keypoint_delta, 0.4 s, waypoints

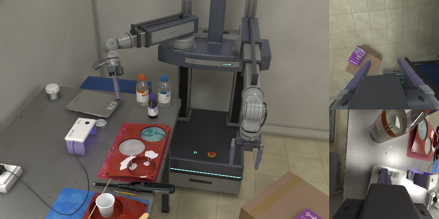R -213 821 1311, 16 82 -55, -14 -54 -83, 0. L 293 865 910, 0 100 0, -98 0 19, 80. Camera 1616, 0 56 83, 100 0 0

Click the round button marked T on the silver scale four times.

R500496506502492486499484481 L499501499501500501501500501
